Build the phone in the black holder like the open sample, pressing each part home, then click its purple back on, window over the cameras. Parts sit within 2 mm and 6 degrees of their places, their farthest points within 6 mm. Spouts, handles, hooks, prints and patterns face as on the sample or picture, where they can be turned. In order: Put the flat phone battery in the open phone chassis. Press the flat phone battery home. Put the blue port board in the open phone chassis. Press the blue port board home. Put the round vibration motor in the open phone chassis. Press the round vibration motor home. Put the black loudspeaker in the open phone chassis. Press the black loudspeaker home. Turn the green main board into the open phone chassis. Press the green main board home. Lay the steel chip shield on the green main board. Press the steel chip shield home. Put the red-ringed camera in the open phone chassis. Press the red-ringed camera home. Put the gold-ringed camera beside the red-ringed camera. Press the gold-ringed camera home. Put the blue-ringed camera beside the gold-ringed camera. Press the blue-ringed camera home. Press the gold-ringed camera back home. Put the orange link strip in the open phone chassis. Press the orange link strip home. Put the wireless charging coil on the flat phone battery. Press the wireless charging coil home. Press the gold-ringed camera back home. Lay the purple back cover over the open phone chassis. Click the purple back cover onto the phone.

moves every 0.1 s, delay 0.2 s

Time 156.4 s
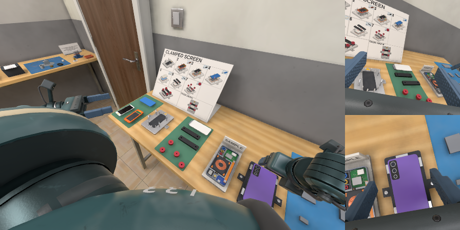C543 R586600286531587538578500437085e623568216 L447565335589507546546483413110e407595244

done
